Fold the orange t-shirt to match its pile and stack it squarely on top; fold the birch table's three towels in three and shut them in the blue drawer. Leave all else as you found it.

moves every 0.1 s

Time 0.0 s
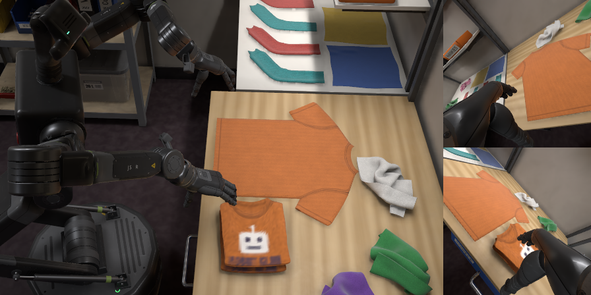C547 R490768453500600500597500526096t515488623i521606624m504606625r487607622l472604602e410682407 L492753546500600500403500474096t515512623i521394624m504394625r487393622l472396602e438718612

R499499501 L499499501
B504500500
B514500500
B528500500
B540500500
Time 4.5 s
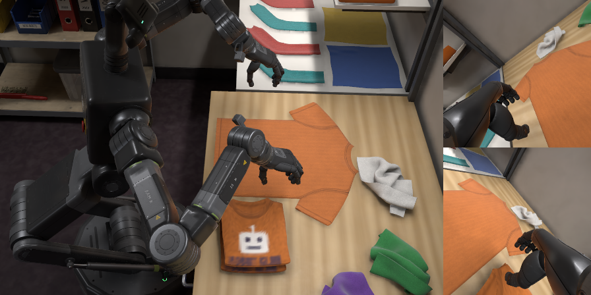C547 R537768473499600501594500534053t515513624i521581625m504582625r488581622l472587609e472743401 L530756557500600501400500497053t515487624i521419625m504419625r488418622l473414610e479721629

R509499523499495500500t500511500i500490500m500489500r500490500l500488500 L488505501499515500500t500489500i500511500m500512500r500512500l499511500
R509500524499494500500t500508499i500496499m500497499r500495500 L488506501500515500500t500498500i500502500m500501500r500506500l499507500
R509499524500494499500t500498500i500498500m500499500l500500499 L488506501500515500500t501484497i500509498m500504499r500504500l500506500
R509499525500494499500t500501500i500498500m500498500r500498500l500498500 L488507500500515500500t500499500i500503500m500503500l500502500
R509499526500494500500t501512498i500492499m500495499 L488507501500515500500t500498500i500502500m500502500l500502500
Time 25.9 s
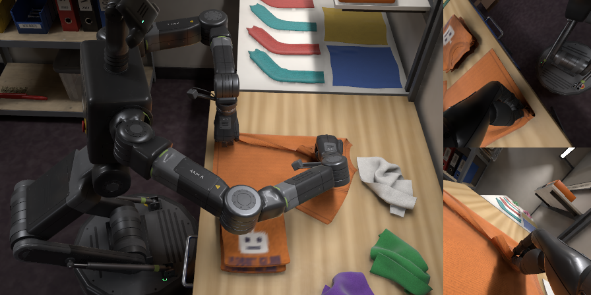C547 R574793516502591542506458590000t514545623i522553626m502549625r488549622l472552610e509751433 L498794536502586550504450586000t515459625i521446627m504449626r487450622l472448610e491740609

Rt501476502i499515499m502521500r498524502l500521500 L499497500t500519500i500483500m500483500r500479500l500478500
R499497500t502473502i499520498m502517500r501514500 Lt500523500i500481499m500483500r501487499l502486499
Rt500484501i500512500m501510500r501509498l501507499 L498498500t500515501i500489499m500489500r501493499l501493499
R499497500t500496500i500505500m500504500l501504499 L498498500t500504500i500497499m500495500l501498499
L499497500i500501500m500499500r500499500
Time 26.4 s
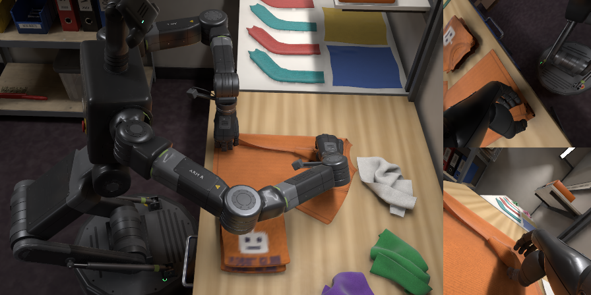C547 R574792515502591542506458590038t515520624i521573625m504572625r488572621l472574609e509751433 L498793536502586550504450586036t515479624i521427625m504428625r488428621l472427609e491740609

R498497500r500501500l501501500
L499498500i500501500
hold
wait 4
R499493500499501500500 L499494500498499500500
R499487499496502501500 L499487499495498499500
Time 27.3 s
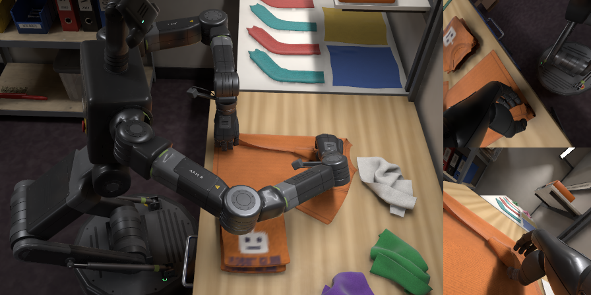C547 R574792515502591542506458591037t515521624i521573625m504572625r488573621l473575609e509750432 L498793536502586550504450586034t515478624i521428625m504428625r488428622l472427609e491739609

R498480498493502501500 L499480499492498499500
R497476498491503502500 L499476499490497499500
R497472495491506502500 L499474500488495499500
R495471493490509503500e497473493 L500473501488492498500
R492471491490510503500e494472491 L501474503488491498500
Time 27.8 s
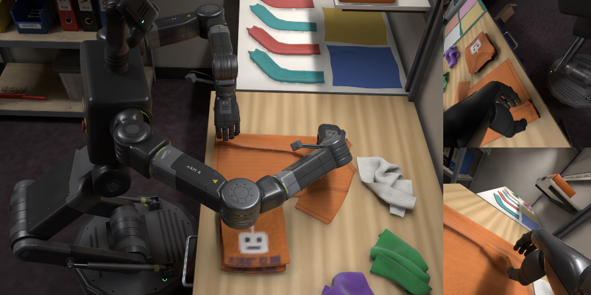C547 R573781513502595530514470594037t515521624i521573625m504572625r488573621l473575609e509740430 L498783534501593535498465593034t515478624i521428625m504428625r488428622l472426609e488738617

R489472489490510503500e492474490 L502475503488490498500
R488475487491510503500e490478489 L503478503489490498500
R488480488492510503500 L503481502491491498500
R490484490494508502500 L502486502493493498500
R491488492495505501500 L502490502494495499500
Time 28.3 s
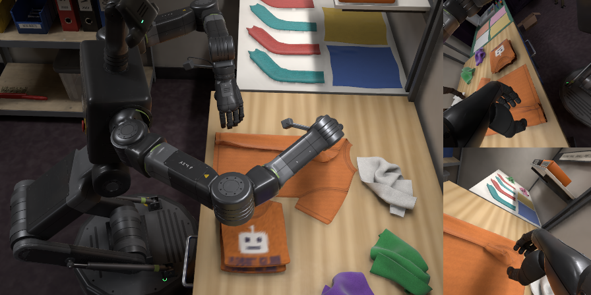C547 R568769506501599513533487594037t515521624i521573625m504572625r488573621l473575609e504729425 L500771535501599517480483597034t515478624i521428625m504428625r488428622l472426609e484737625

R494493495
R497496499499501500500 L499497501
hold
L499499501
hold
R499499505 L499501502
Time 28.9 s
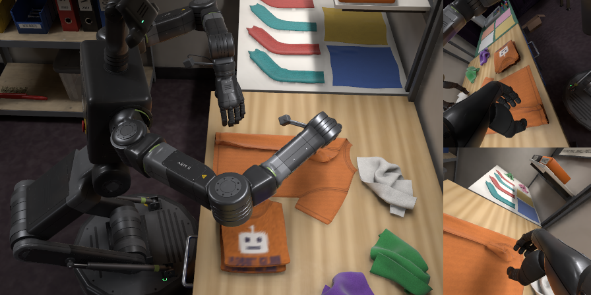C547 R567768504501599511535490593037t515521624i521573625m504572625r488573621l473575609e503728424 L500770535500599514478486597034t515478624i521428625m504428625r488428622l472426609e483737626

R500499512499499500500 L498503504499501500500
R502500522498499500500 L498506507498503500500
R503502530497500500500 L498509510497504500500
R503505535497500500500e517492526 L497513511496505500500
R503509537497500500500 L497515512495505500500
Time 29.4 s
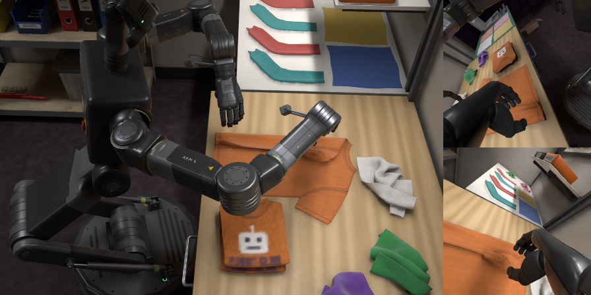C547 R568769515500600508534493594037t515521624i521573625m504572625r488573621l473575609e509727432 L500774538501599510483490598034t515478624i521428625m504428625r488428622l472426609e480742630

R503511536496500500500 L497516511495506500500
R503515532496500500500 L497517510495506501500
R502515528496500500500 L497517509495506501500
R501517524497500500500 L497518508495506500500
R500520519497499499500 L497518507497505500500
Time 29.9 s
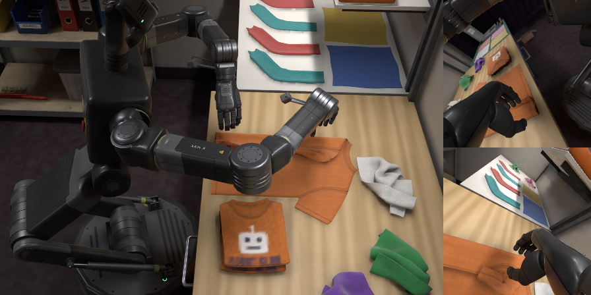C547 R570777530499600501534499594037t515521624i521573625m504572625r488573621l473575609e516726445 L499783542501600501493499600034t515478624i521428625m504428625r488428622l472426609e474752637

R500524515499498499500 L497519506498504500500e493511506
R499527511500497500500e507511513 L497519504499504500500
R499529508500497500500 L498517504500503500500
R499525506 L498514503500502500500
R499522503500498500500 L497511502500502500500
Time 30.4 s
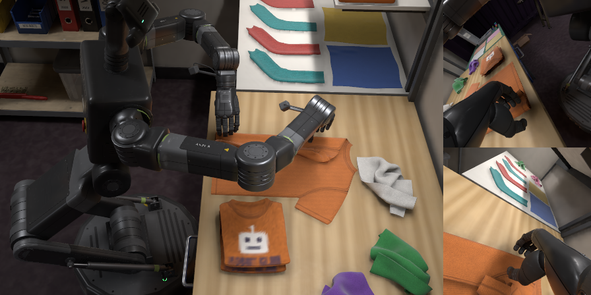C547 R570791536499600500531501595037t515521624i521573625m504572625r488573621l473575609e518732451 L498793545500600500499500600034t515478624i521428625m504428625r488428622l472426609e471757639

R499513501 L498507501
R499505501
hold
hold
hold
R499499497 L499499498
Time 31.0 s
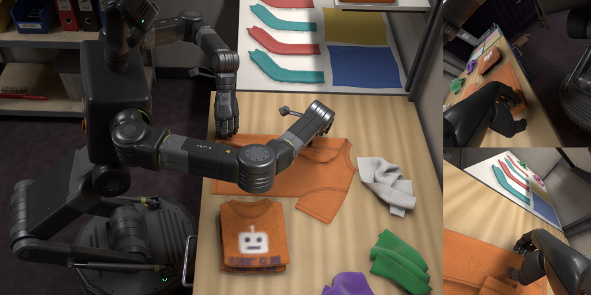C547 R570794536499600500529500596037t515521624i521573625m504572625r488573621l473575609e519734451 L498795545500600500500500600034t515478624i521428625m504428625r488428622l472426609e470758639

R499499494 L499499497
R498499490 L499499494
R498499487 L499499493
R498499485 L498499492
R499499484 L498499491
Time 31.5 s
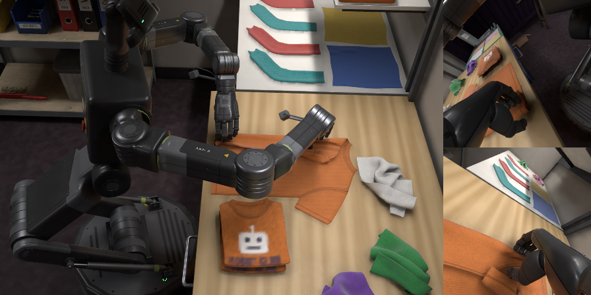C547 R570795531500600500529500596037t515521624i521573625m504572625r488573621l473575609e517735447 L498795542500600500500500600034t515478624i521428625m504428625r488428622l472426609e472758637

R499499483 L498500490
R498499483500500499500 L499500491
R498499483e494499487 L499500491
R498499483e495498489 L498499491
R498499484 L498499491501500500500
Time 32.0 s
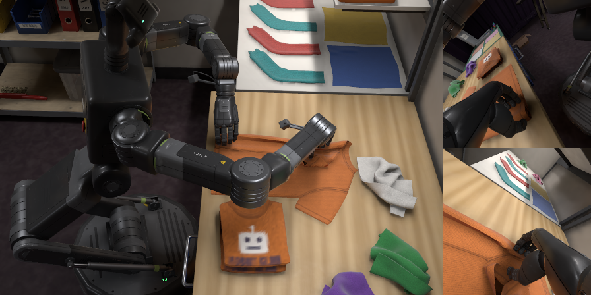C547 R570795522501600500529500596037t515521624i521573625m504572625r488573621l473575609e514735440 L497795537500600500501500600034t515478624i521429625m504428625r488428622l472426609e475759633

R498499483500501500500 L499499491
R499499483 L499499490
R499499483 L499500490
R498499484 L498500491
R498499484 L498500491
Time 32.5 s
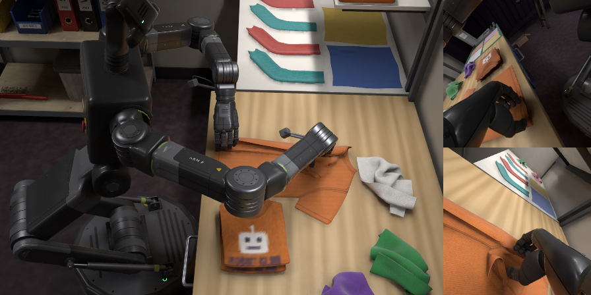C547 R570795514500600500530500595037t515521624i521573625m504572625r488573621l473575609e511736434 L497795532500600501501499600034t515478624i521429625m504428625r488428622l472426609e478759629

R499499484 L498499491
R499500483 L499499490
R499500483i500499500 L499499491
R498500483 L498500491
R498499484e494498492 L498500491
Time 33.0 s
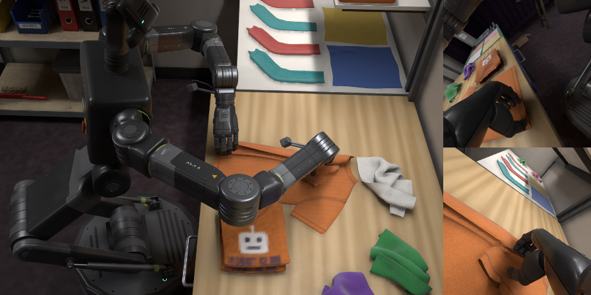C547 R570795505501600500530500595037t515521624i521573625m504572625r488573621l473575609e508737429 L497796527500600501501499600034t515478624i521429625m504428625r488428622l472426609e481759625

R498499484 L499500491
R499499483 L499499490
R499500483 L498500490
R499500485 L498500491
R499500486m501500500 L499500493
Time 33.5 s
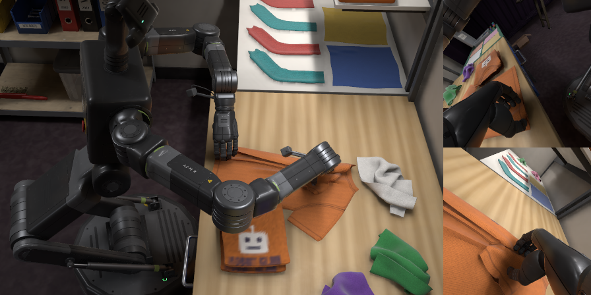C547 R569795497501600500530499595037t515521624i521572625m504572625r488573621l473575609e504737425 L497796522500600501501499600034t515478624i521429625m504428625r488428622l472426609e483760621

R499499489i500499501 L499499494
R499499492 L499499496
L498499498
hold
Ri500499499m499500500
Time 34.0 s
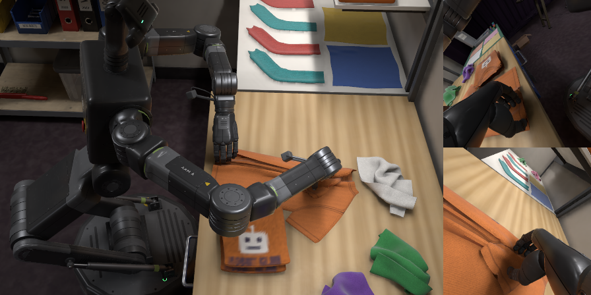C547 R569795493500600500530500595037t515521624i521573626m505573625r488573621l473575609e503737423 L497796520500600501501499600034t515478624i521429625m504428625r488428622l472426609e484760619

hold
Ri500499499
Lt500499500
hold
R499498500 L500499501
R498494499m500500501 L501494501499499500500
R497488497500502500500 L502488501499496500500
R494481495500503500500i500499500 L504480502499493500500
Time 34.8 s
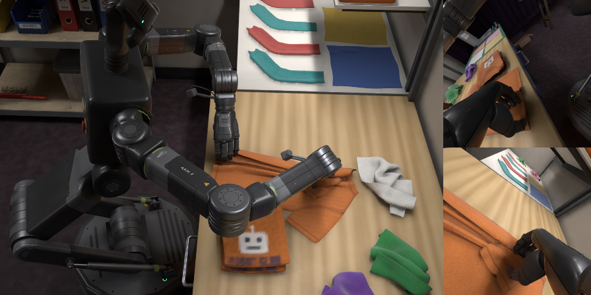C547 R569794492500600500531500595037t515521624i521572625m504573626r488573621l473575609e502737422 L497794520500600500498500600033t515477624i521429625m504428625r488428622l472426609e484759619

R491476493499503500500 L506475503500491500500t500501500e503483503
R488472491499504500500i500501500m500500499 L508472505500489500500e503480504
R486472490500506501500i500501500 L509471507500488500500
R483472489500507501500 L511472509500487500500
R480473490500508500500e481491484 L511473511500487500500
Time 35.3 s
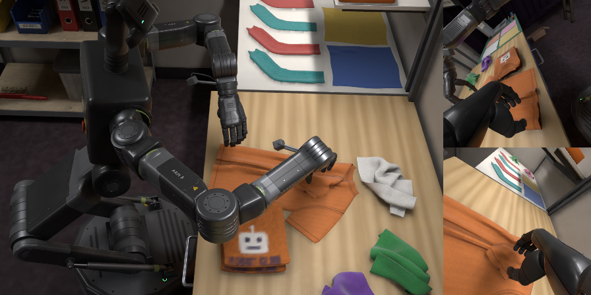C547 R563780487500600499540501591037t515521624i521572625m504572625r488573621l473575609e496733416 L503780523500600500477500597034t515478624i521429625m504428625r488428622l472426609e485750621

R477474490500508500500 L512475513500487500500
R476476490500507500500 L512477515500488500500
R476479490500507500500 L512480515500488500500
R476482491500506500500 L512482516500489500500
R480486493500505500500 L509487513500491500500
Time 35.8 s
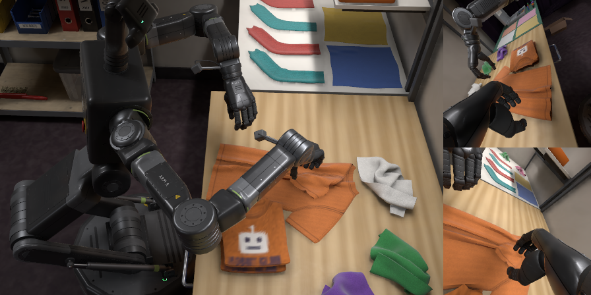C547 R551770481501600500551500586037t515521624i521572625m504572625r488573621l473575609e485731408 L509770530499600500458500591034t515478624i521429625m504428625r488428622l472426609e483743626

R484490495500504501500 L506490510500494500500
R491494498 L503495506
hold
hold
hold
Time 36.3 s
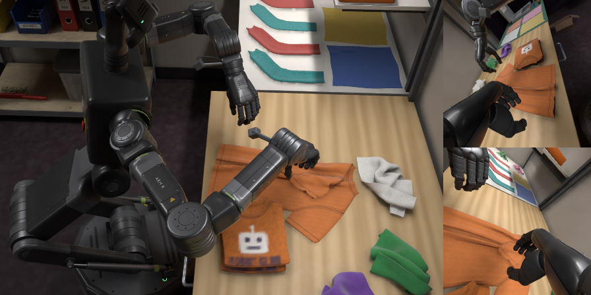C547 R548768480500600500554500584037t515521624i521572625m504572625r488573621l473575609e482732406 L511768532499600500454500589034t515478624i521429625m504428625r488428622l472426609e482742627

hold
R503499505499499500500 L497501498500501499500
R509500510498497500500 L495503496500504499500
R515502516497496500500 L494507493500506500500
R519504520496495500500 L493510491500508500500
R521507523495494500500e530490524 L491513490500510500500
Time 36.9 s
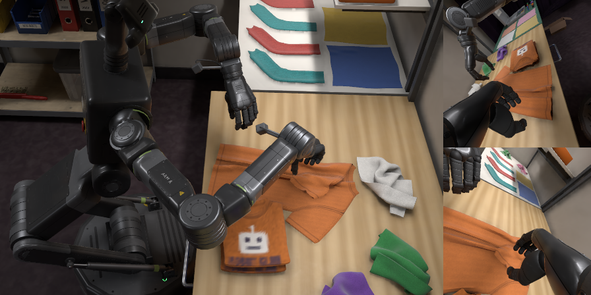C547 R554769486499600496549504587037t515521624i521572625m504572625r488573621l473575609e490730411 L509771529500600500461500592034t515478624i521429625m504428625r488428622l472426609e483744625

R522509523494493501500e530490527 L490514490500511500500
R522512522494493500500e529494528 L490516490500511500500
R520514521494493500500e527498528 L491517491500512499500
R518517518494493500500e524499527 L492519493500512500500
R516516516494493500500 L493519494499511500500
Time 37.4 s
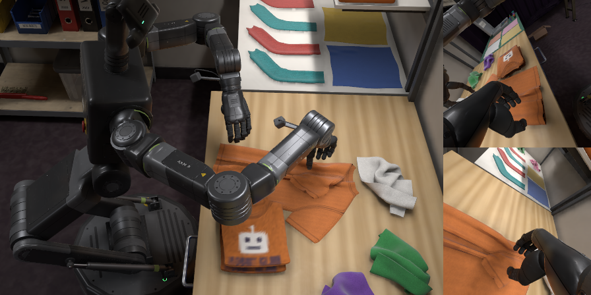C547 R565776496499599486538514591037t515521624i521572625m504572625r488573621l473575609e504727425 L505780524500600500480500598034t515478624i521429625m504428625r488428622l472426609e485750622

R515519515495493501500 L493520495499509500500
R513522513495492501500 L494521497500507499500
R511524511496492501500 L495522498500506499500
R508523508496493501500 L496520498500505500500e498509499
R505520506497494501500 L496516499500504500500
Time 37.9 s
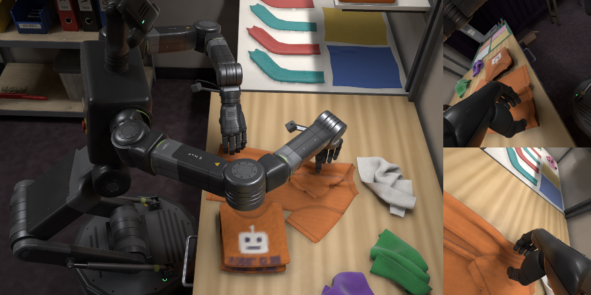C547 R572788501499597477526522594037t515521624i521572625m504572625r488573621l473575609e512730436 L503791522500600500493500600034t515478624i521429625m504428625r488428622l472426609e484757621

R503515504498495501500 L497511500
R501507502 L498506501500501500500
R500501501
hold
hold
R498500501 L499500500
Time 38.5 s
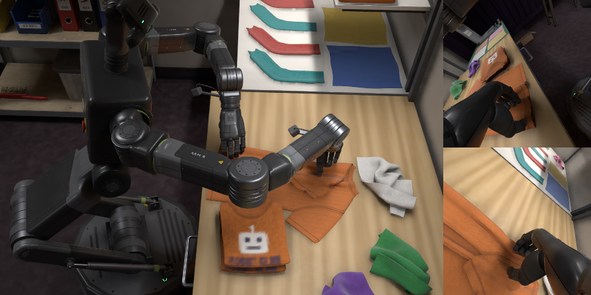C547 R573792502499597476521524595037t515521624i521572625m504572625r488573621l473575609e514732439 L502794522500600500495500600034t515478624i521429625m504428625r488428622l472426609e484758621

R499501500 L499501500
R499502500 L499502500
R499503500 L499502501
L499502501
R499501500 L499502501
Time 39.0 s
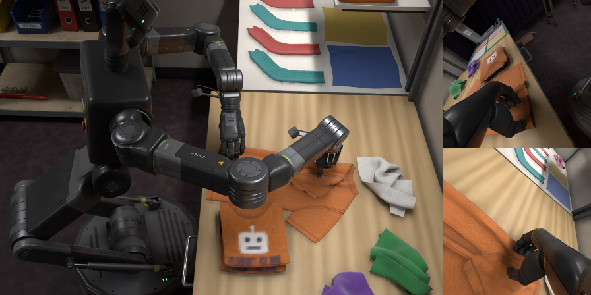C547 R573794502499597476521524595037t515521624i521572625m504572625r488573621l473575609e514733439 L502795522500600500495500600034t515478624i521429625m504428625r488428622l472426609e483759620

R499500500
R499501500 L499499501
hold
R499500500
R499500500 L499500500
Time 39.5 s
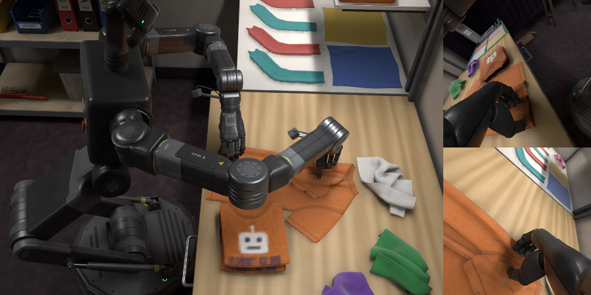C547 R573795502499597476521524595037t515521624i521572625m504572625r488573621l473575609e514733439 L502796522500600500495500600034t515478624i521429625m504428625r488428622l472426609e483759621

hold
R499500500
hold
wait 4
R498499502 L499499501
R499500504 L498499503
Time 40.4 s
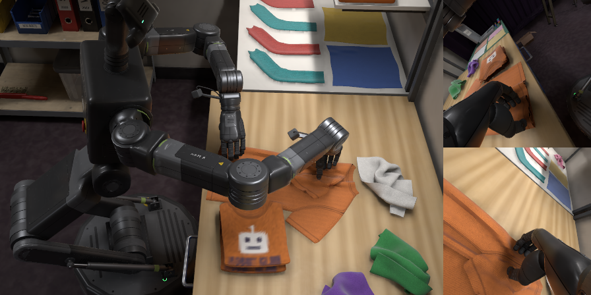C547 R573795502499597476521524595037t515521624i521572625m504572625r488573621l473575609e514733439 L502796522500600500495500600034t515478624i521429625m504428625r488428622l472426609e483759620

R499500507i500500501m501500501 L498500505
R499500510 L499500506500499500500
R499500512 L499500507
R499501513i500503500m500501500 L499500508
R499502514 L498501508500499500500
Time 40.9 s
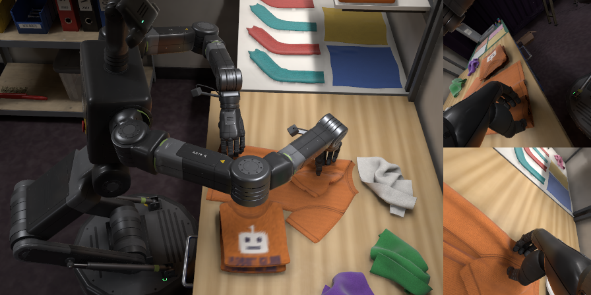C547 R573795506499597476521524595035t515521624i521570625m505571625r488573621l473575609e515733442 L502796525500600500494500600034t515478624i521429625m504428625r488428622l472426609e482759623

R499502515i500504500 L498501509
R499502515i500505501 L498501509500499500500
R500502514m499503501 L499501509500499500500
R499503515i500506501 L499500509
R499503515i500507501 L499500509500499500500
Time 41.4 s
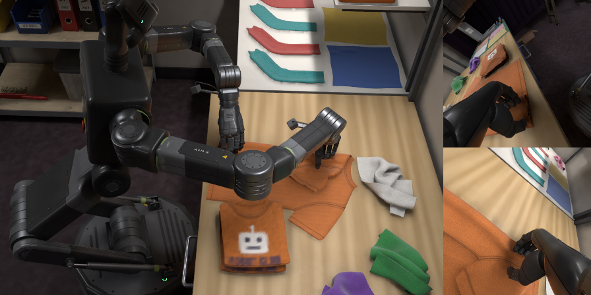C547 R573795513499597476521523595035t515521625i521569625m504571625r488573621l473575609e517734447 L501797529500600500493500600035t515478624i521428625m504428625r488428622l472426609e480760627

R499503515 L498501509500499500500i500501500
R499504515i500508501m500503501 L498501509500499500500m500501500
R499504515i501508501m500504501 L499500509500499500500
R499503515i501509501 L499500509t501500500
R499503515 L499501509501499500500
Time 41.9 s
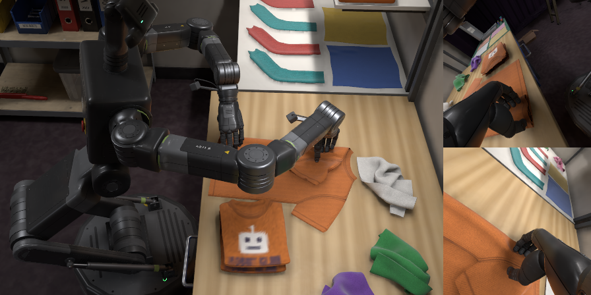C547 R574795520499597477521523595035t515521625i521570625m504572625r488573621l473575609e519734452 L501797533500600499491501600034t515478624i521429625m504429625r488428622l472426609e477760630

R499504515i501510502 L499500509501499500500
R498504515m500504501 L498500509500499500500
R499504515 L498500509500499500500i500501500
R499504516i501510501 L498500509500499500500
R499504515 L499500509501499500500
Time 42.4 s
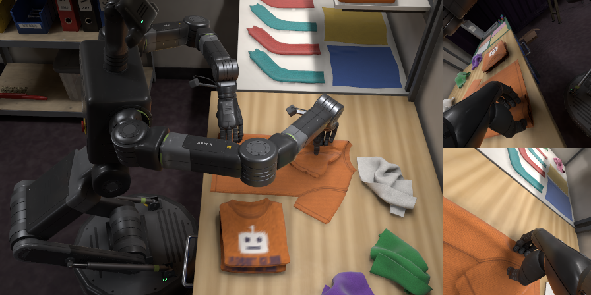C547 R574795527499597477521523595036t515521625i521571625m504573625r488573621l473575609e521735458 L501797537501600499489501599034t515478624i521429625m504429625r488428622l472426609e475760634

R498504515i500511501 L499500509
R499504514 L499500509500499500500
R499504514 L499500509500499500500t499500500
R499504513 L499500508500499500500
R498504512i501510501m501502500 L499500507
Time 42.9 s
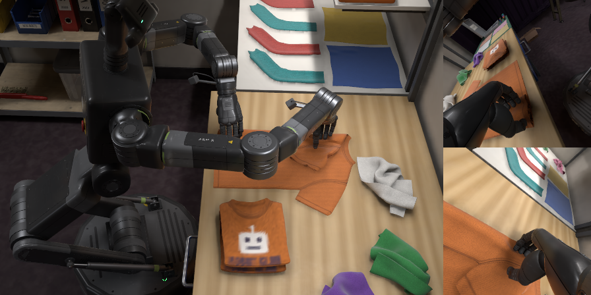C547 R574795534499597477521523595037t515521625i521572625m504574626r488573621l473575609e522735463 L501797541501600500487501599034t515478624i521429625m504429625r488428622l472426609e472760637

R498504509m501501500 L498500505m500499500
R498503506
Li500501500
L499500501
Rm499500501
Lm500500501
R499502500 L500499500500499500500
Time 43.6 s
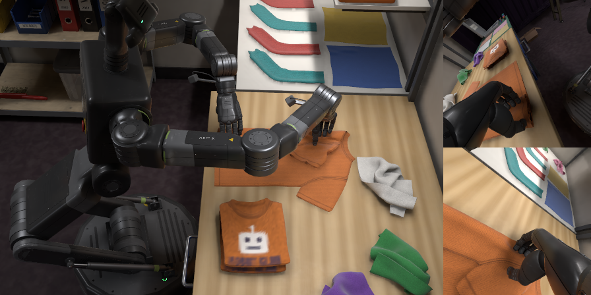C547 R574795537499597477521523595037t515521624i521573625m504573626r488573621l473575609e522735465 L500797542501600500487501599034t515478624i521429625m504428625r488428622l472426609e471760638

R499495500500500500500 L500493500
R498486499502500500500m500499500 L500485501501498500500
R497477498504500500500i500505500 L501477501501497500500
R496471496506500500500i500497500m500499499 L501473502500494501500i500499500m500500499
R491471488507500499500i499492499 L504474506500491501500
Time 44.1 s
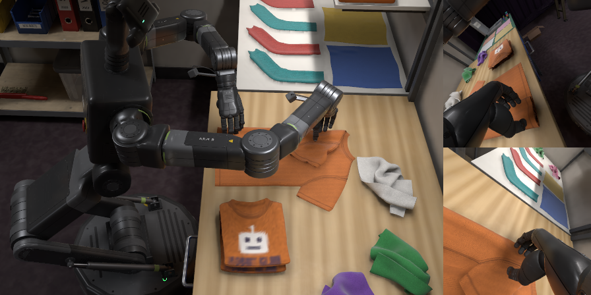C547 R573788536499598481521518596041t515521624i522580626m504572626r488573621l473575609e522733462 L501789543500600500482500598034t515478624i521429625m504428626r488428622l472426609e472756638

R484474477507500500500e490491463 L507477512500488500500
R476479466507500500500i500495499 L512480517500486499500
R471482461507500500500i500498500 L514484521500485500500
R466486461507500500500 L517487525500485500500
R464489467507500500500 L518489526500485500500
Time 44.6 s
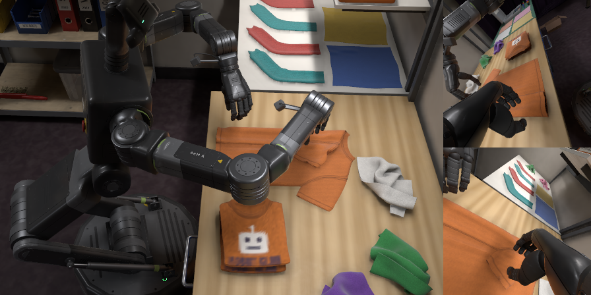C547 R562778521500600494521506598037t515521625i521573625m504572625r488573621l473575609e513731437 L507780552500600500459500591034t515478624i521429625m504428625r488428622l472426609e468750643

R463494478505499501500e477502464 L520491525500486500500
R464497489503498501500e482500475 L522493523501486500500
R463498496501498501500e485499481 L524495522501486500500
R459500498500497501500e486500483 L527496522500485500500
R456499499500497501500 L530495521500485499500
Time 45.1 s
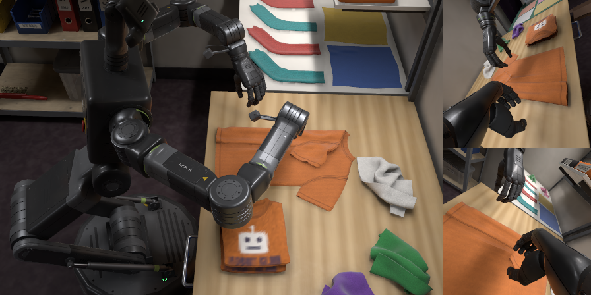C547 R543776514500600499519501598037t515521625i521572625m504572625r488573621l473575609e503731423 L519777563499600500438499578034t515478624i521429625m504428625r488428622l472426609e465747647

R454499499500497500500 L532496521500486499500
R456499500500497500500 L531497519500487500500
R459499501500497501500 L529498517500488500500e505495497
R466499502500497501500 L524498514501490499500
R475499501 L518498510501493499500
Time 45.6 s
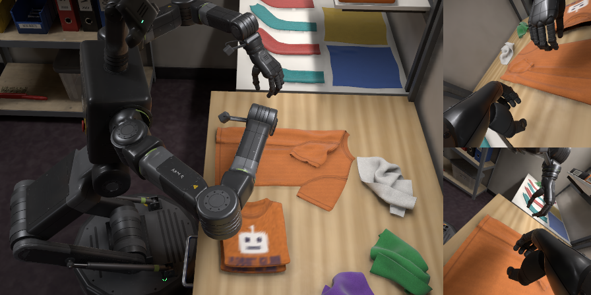C547 R523776514500600499514501599037t515521625i521572625m504572625r488573621l473575609e497732417 L534776572499600500422499563034t515478624i521429625m504428625r488428622l472426609e467746646

R485499501 L509499505
L503499502
hold
hold
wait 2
R499498500 L498498500
